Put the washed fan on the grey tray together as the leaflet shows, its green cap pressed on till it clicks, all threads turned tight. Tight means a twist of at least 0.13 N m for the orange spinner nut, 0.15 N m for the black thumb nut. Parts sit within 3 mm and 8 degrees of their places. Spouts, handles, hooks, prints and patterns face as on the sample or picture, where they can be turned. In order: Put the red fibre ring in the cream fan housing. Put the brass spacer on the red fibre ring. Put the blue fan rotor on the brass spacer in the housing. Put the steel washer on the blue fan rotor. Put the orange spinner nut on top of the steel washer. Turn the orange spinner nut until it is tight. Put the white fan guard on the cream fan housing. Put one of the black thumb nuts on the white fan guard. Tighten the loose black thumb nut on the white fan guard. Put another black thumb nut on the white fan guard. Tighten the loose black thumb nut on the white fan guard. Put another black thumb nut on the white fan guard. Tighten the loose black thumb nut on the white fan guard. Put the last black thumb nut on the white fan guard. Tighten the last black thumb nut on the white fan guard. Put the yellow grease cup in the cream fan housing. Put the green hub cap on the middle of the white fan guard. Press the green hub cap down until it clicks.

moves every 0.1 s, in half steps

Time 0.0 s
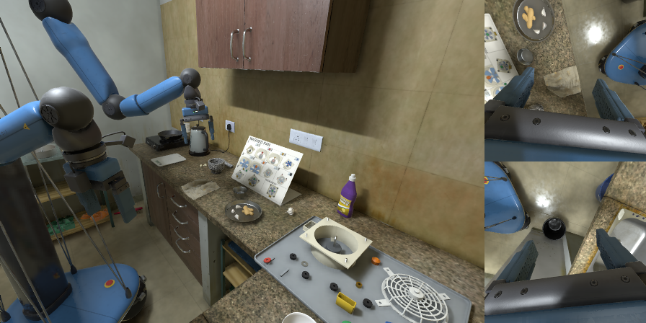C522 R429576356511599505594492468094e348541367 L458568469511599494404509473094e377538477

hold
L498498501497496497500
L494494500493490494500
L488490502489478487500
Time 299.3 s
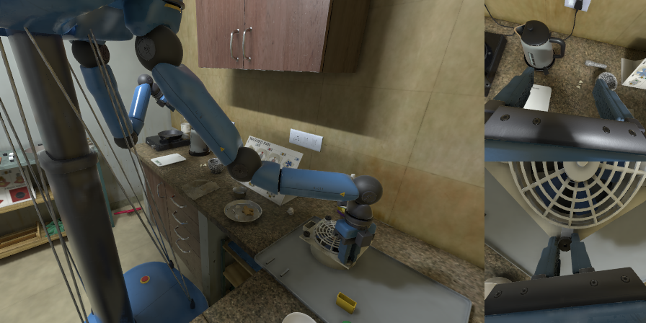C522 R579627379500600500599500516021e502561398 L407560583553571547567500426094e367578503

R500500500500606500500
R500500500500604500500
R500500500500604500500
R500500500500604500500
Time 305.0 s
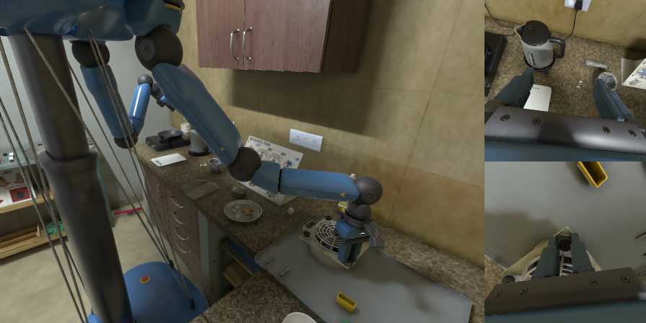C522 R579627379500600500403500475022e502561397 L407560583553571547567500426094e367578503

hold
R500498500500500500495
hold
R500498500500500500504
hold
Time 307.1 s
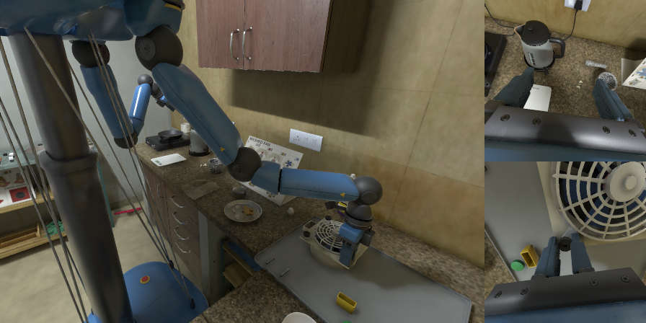C522 R579628378500600500573500568021e502561397 L407560583553571547567500426094e367578503

R500498500500604500500
R500498500500604500500
R500498500500604500500
R500498500500606500500
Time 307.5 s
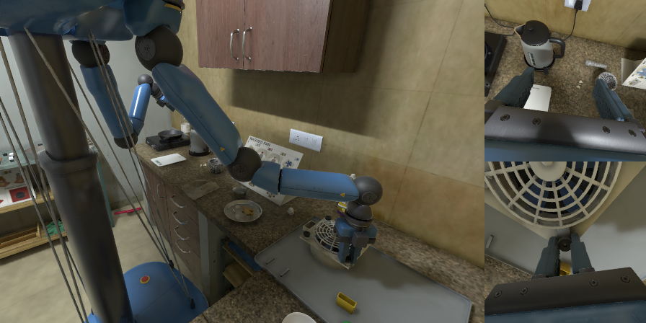C522 R579628378500600500599500486021e502561397 L407560583553571547567500426094e367578503

R500498500500606500500
R500498500500604500500
R500498500500604500500
R500498500500606500500
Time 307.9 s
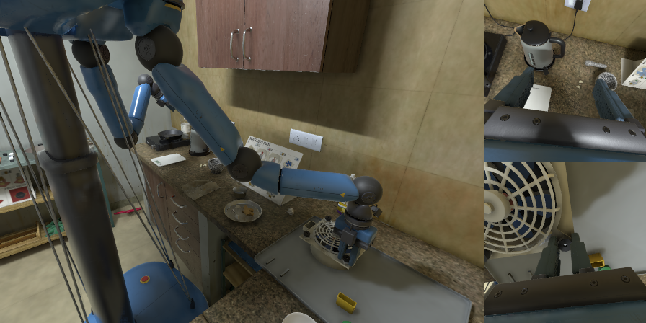C522 R579628378500600500559500419021e502561397 L407560583553571547567500426094e367578503

R500498500500604500500
R500498500500596500500
R500498500500584500500
R500498500500552500500
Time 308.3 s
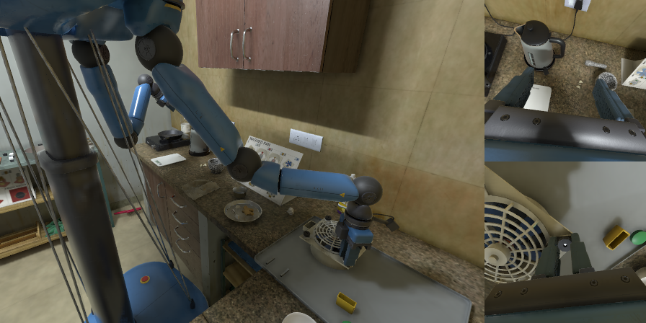C522 R579628379500600500497500400021e502561397 L407560583553571547567500426094e367578503

hold
R500498500500504500500
hold
R500498500500502500510
R500498500500502500504
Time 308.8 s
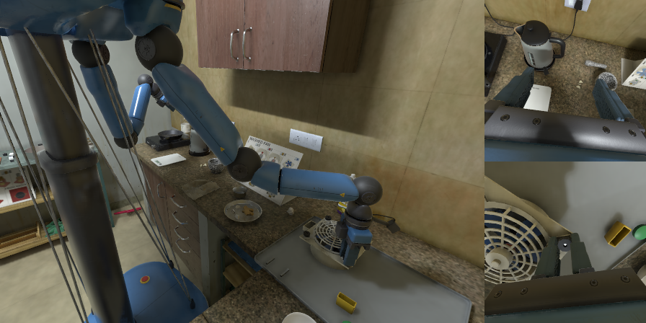C522 R579628379500600500494500400021e502561397 L407560583553571547567500426094e367578503

hold
hold
R500500500
hold
R500498500
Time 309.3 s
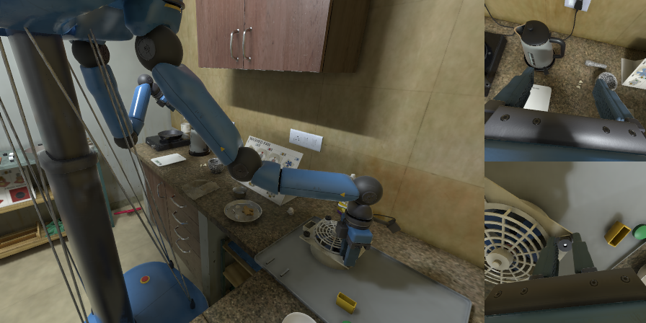C522 R579627378500600500493500400025e502561397 L407560583553571547567500426094e367578503

R500482500
R500468500500494500500
R500476500500462500500
R499492502500426500500
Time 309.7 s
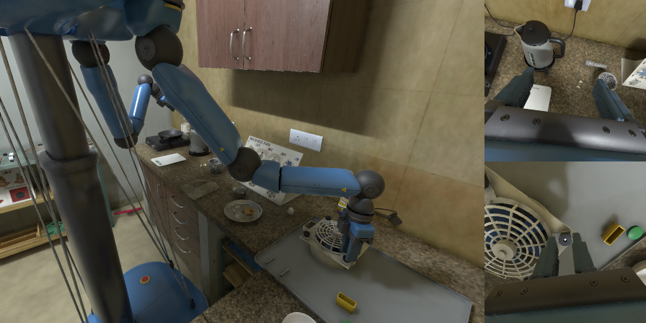C522 R579623378500600500505500400025e502561398 L407560583553571547567500426094e367578503

R499498502500404500500
R500500500500396500500
R498500499500392500500
R498500499500392500500
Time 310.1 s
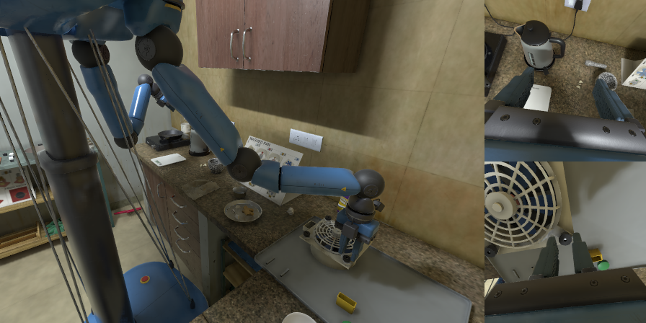C522 R579623379500600500573500432025e502561398 L408560583553571547567500426094e367578503

R500500500500392500500
R500500500500390500500
R500500500500390500500
R500500500500392500500
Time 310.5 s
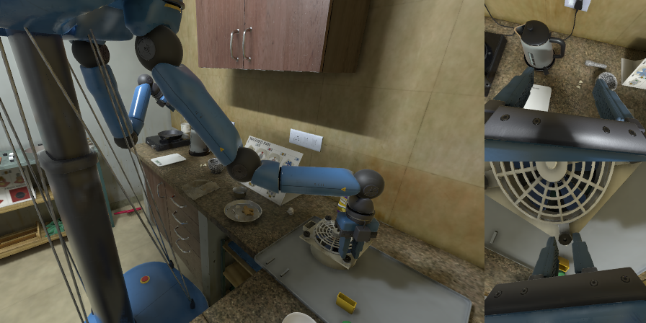C522 R579623379500600500600500508025e502561398 L407560583553571547567500426094e367578503

R500498500500392500500
R498498499500392500500
R497500500500392500500
R497500500499392502500
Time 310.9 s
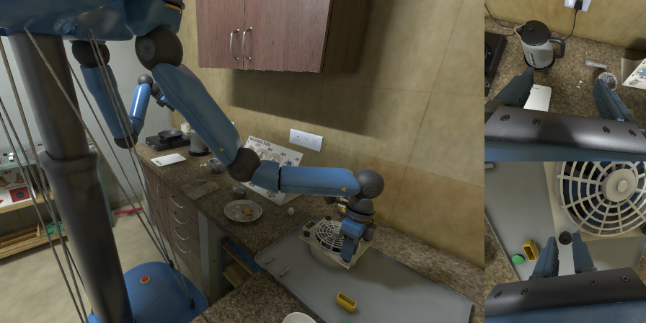C522 R579623379500600500562500578025e501562398 L407560583553571547567500426094e367578503

R500500500499390502500
R500500500500390500500
R500500500500392500500
R500498500500392500500
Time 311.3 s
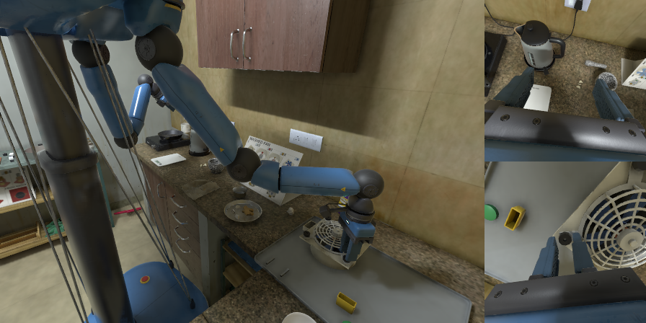C522 R579623379500600500485500599025e501562398 L407560583553571547567500426094e367578503

R500498500500392500500
R500500500500392500500
R500500500500398500500
R501502498500412500500
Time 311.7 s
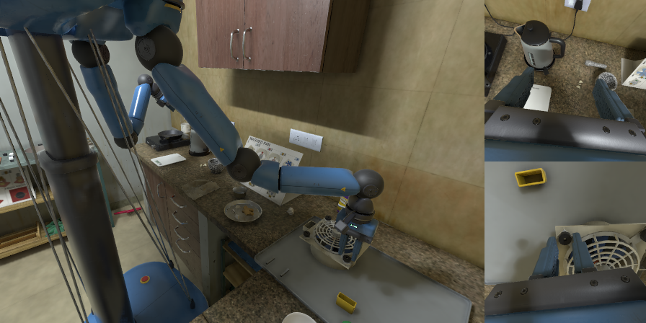C522 R579623379500600500424500565025e502562398 L407560583553571547567500426094e367578503

R501518498500448500500
R498530499500482500500
R500522500
R500508500
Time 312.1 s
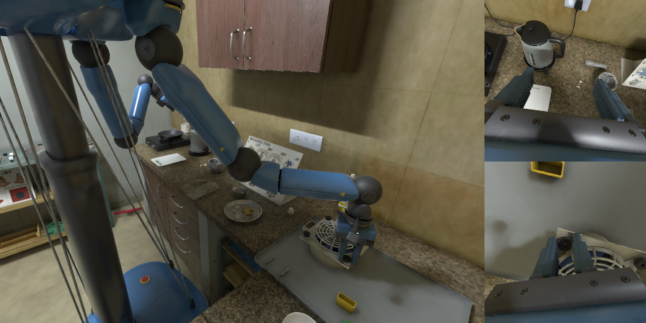C522 R579627378500600500407500537025e502561397 L407560583553571547567500426094e367578503

hold
R500498500500500500495
R500498500
R500498500500500500495
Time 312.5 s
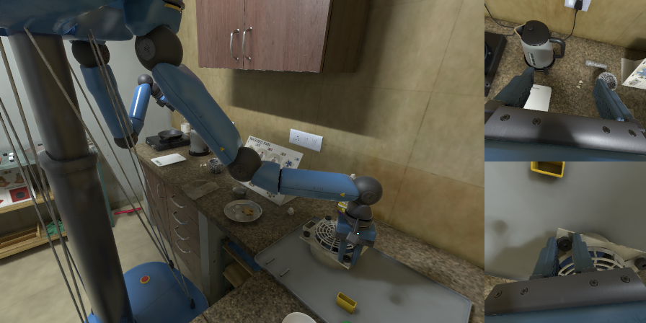C522 R579628378500600500407500537022e502561397 L407560583553571547567500426094e367578503

hold
R500500500500500500495
hold
R500500500500500500495
hold
R500500500500506500504
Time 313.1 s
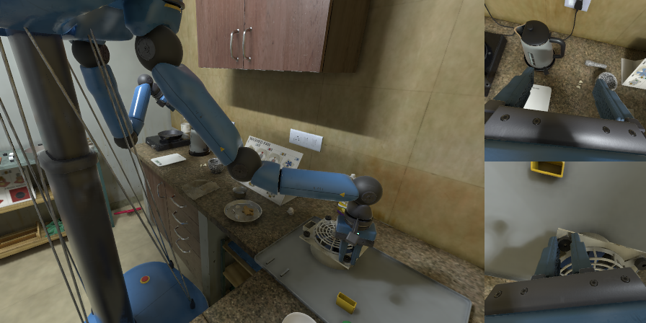C522 R579628378500600500407500537021e502561397 L407560583553571547567500426094e367578503

R500500500500534500500
R500500500500566500500
R500500500500586500500
R500500500500594500500
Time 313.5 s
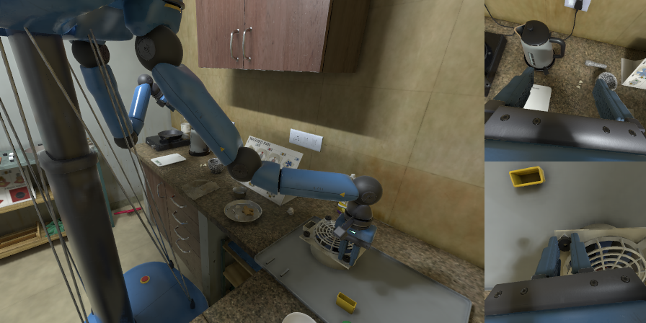C522 R579628379500600500430500571021e502561398 L407560583553571547567500426094e367578503

R500500500500598500500
R498500499500600500500
R498500499500600500504
R500500500500598500500
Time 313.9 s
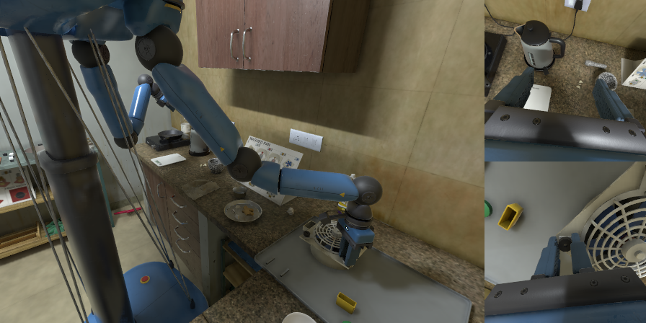C522 R579628378500600500496500600021e502561398 L407560583553571547567500426094e367578503

R500500500500596500500
R500500500500598500500
R500500500500592500500
R500500500500580500500
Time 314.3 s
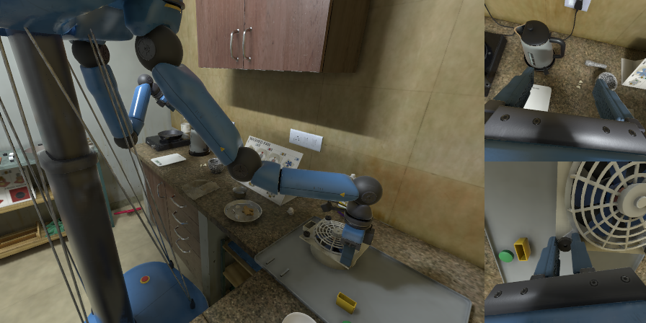C522 R579628379500600500562500578022e502561398 L407560583553571547567500426094e367578503

R500498500500548500500
R500498500500516500504
hold
hold
hold
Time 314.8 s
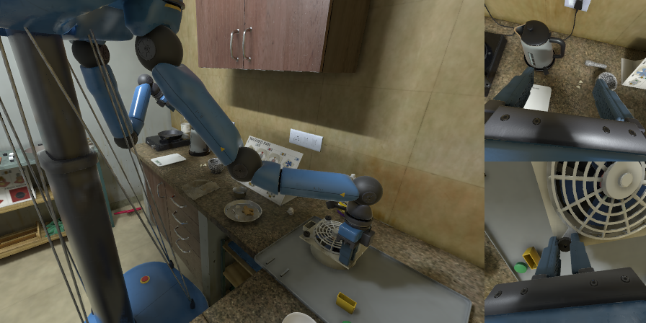C522 R579628379499600500577500564020e502561398 L407560583553571547567500426094e367578503

hold
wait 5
R501498498498520499500
R501498498498536499500
R500498500500542500500
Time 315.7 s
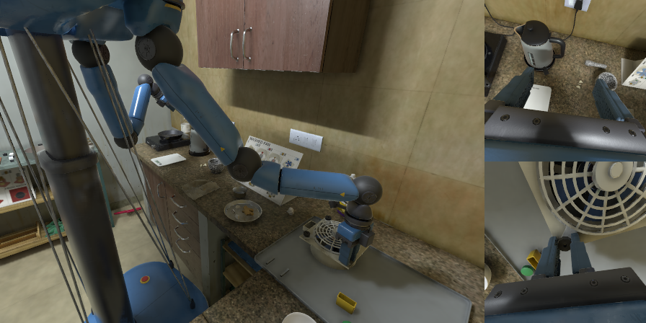C522 R579628378500600499586500551021e502561398 L408560583553571547567500426094e367578503

R500498500500542500500
R500498500501528498500
R500498500501510498504
R499498502500502500500
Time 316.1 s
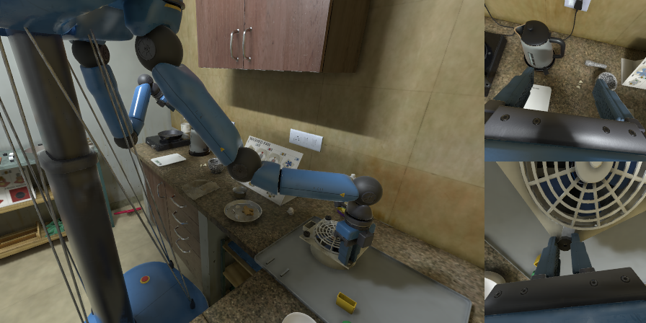C522 R579628378500600500593500536022e502561397 L408560583553571547567500426094e367578503

hold
hold
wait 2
R499498502500500500510
R499498502500500500504
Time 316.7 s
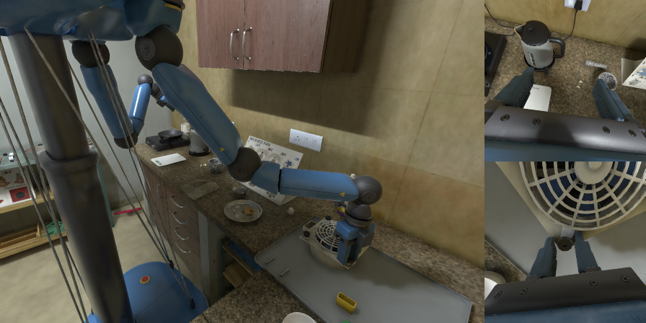C522 R579627379500600500593500537032e502561398 L407560583553571547567500426094e367578503

R498492499
R498482499
R500474497503504500500
R499472494504510498500
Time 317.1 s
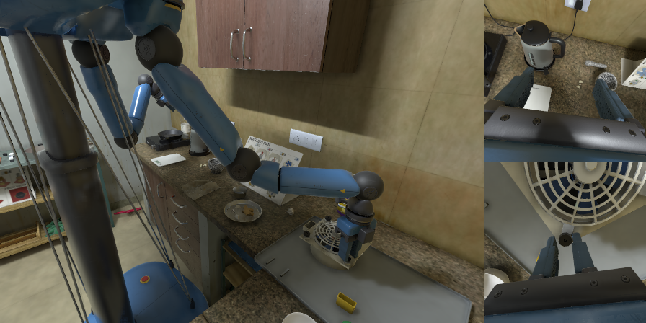C522 R579624378500600500594500535026e501562397 L407560583553571547567500426094e367578503

R496482485508522493529
R491500473513536490500
R487510460522554487500
R486514449531568486500
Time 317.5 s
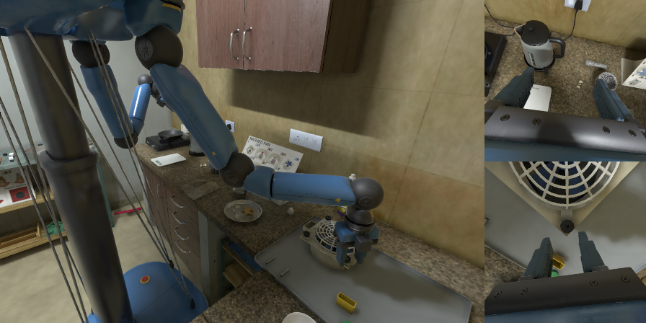C522 R578623373509599509599490508042e497564394 L407561584553571547567500426094e367578503

R484518445537576488500
R485518444542576491500
R484518448542570494500
R487516455538560496500
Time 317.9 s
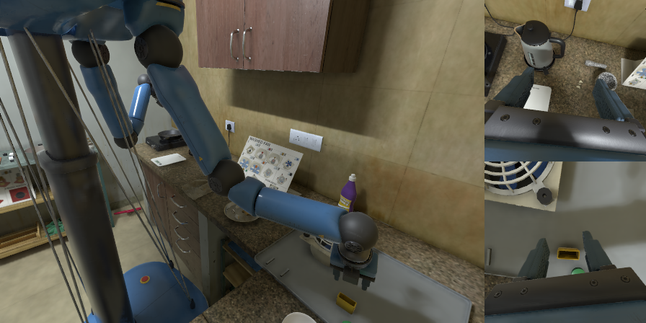C522 R574627360528591531584492446055e490566385 L407560583553571547567500426094e367578503

R490516467528544499500
R494512478517526500500
R496510489510512500500
hold
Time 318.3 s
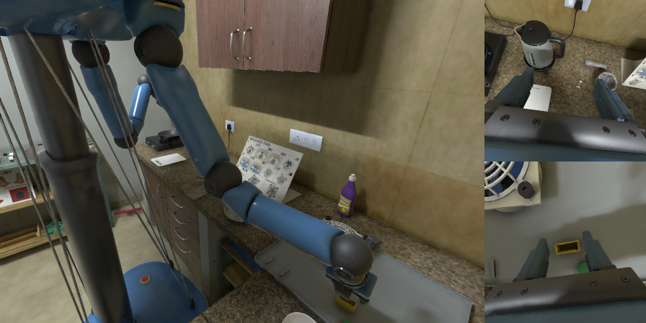C522 R572630356534586537573500431055e489565381 L407560583553571547567500426094e367578503

hold
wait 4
R500500500
R500502500
hold
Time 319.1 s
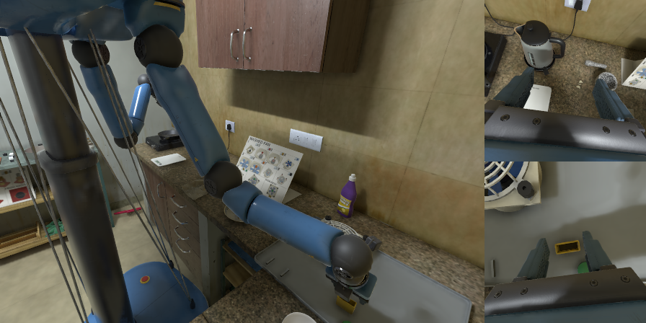C522 R573630356534587536573500431055e489565381 L407560583553571547567500426094e367578503

hold
hold
R500508500
R500516500
R500522500
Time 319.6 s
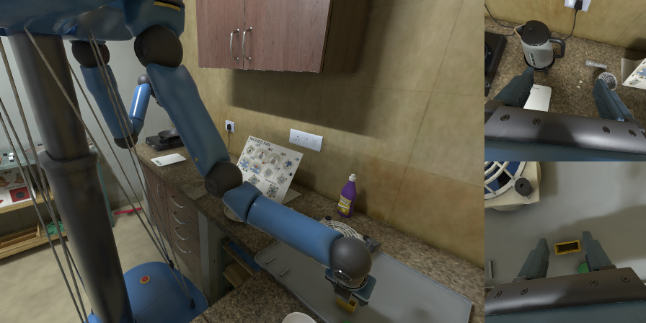C522 R573632356534587536573500431055e489565380 L407560583553571547567500426094e367578503

R500522500
R500520500
R501518498
hold
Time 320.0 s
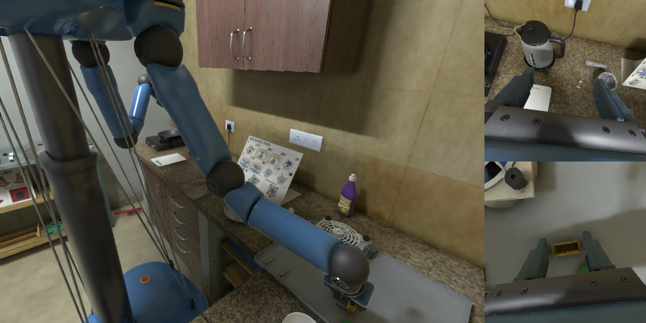C522 R573637356534586537573500432055e490563379 L407560583553571547567500426094e367578503

hold
hold
R499500502500500500487
hold
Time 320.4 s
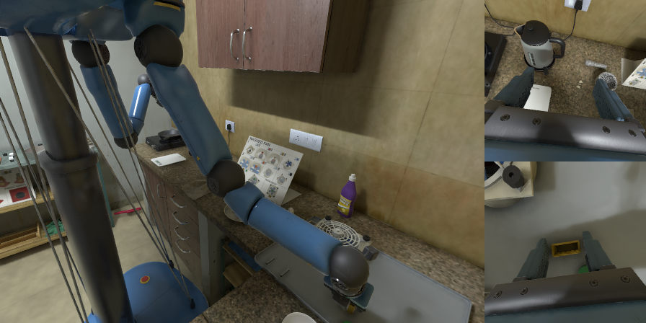C522 R573637356534586536573500431055e490563379 L407560583553571547567500426094e367578503

hold
hold
hold
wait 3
R498486499
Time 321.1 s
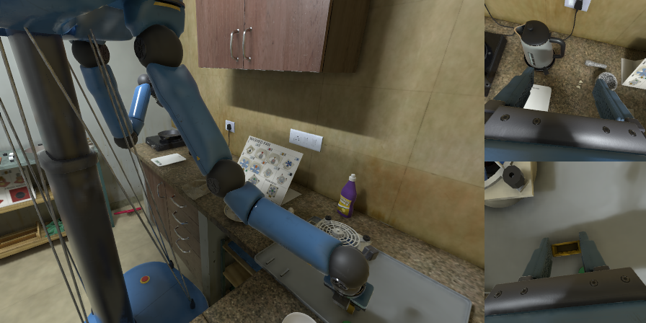C522 R573637356534586537573500432045e490563379 L407560583553571547567500426094e367578503

R500468500
R500444503500498500500
R498426509497494500500
R497426528494484498500
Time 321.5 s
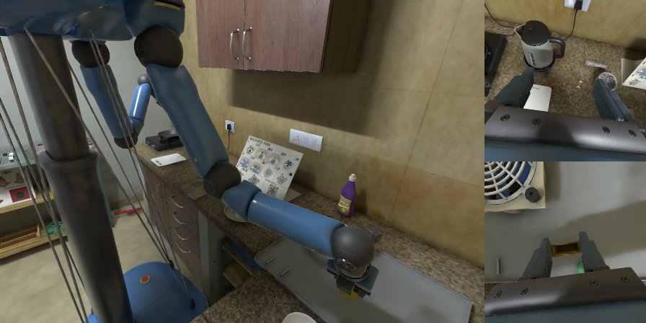C522 R572624357534587536575498434045e488566381 L407560583553571547567500426094e367578503

R494438551490472497500
R492456574486458495500
R491470591485446494500
R490480600485440494500
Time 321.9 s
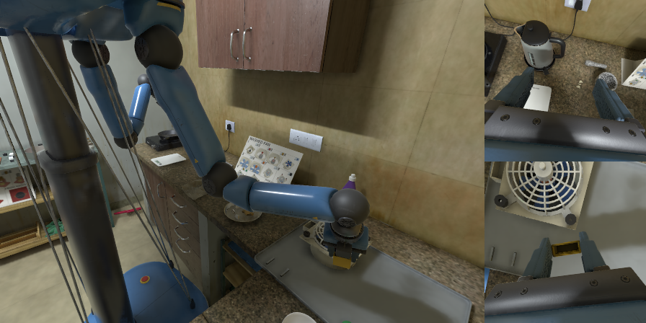C522 R571615371527589536590490458045e486569389 L407560583553571547567500426094e367578503

R490482603486440495500
R488482602488440493500
R490480600490438493500
R488482602492438494500
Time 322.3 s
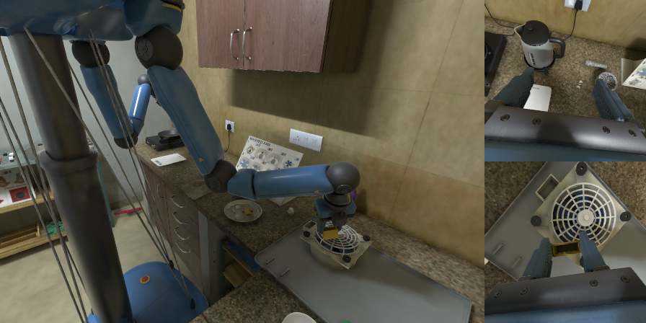C522 R569611394514592536598483505045e486571398 L407560583553571547567500426094e367578503

R490482600494438495500
R489486597496440495500
R488492592500444500500
R487512573502452511500
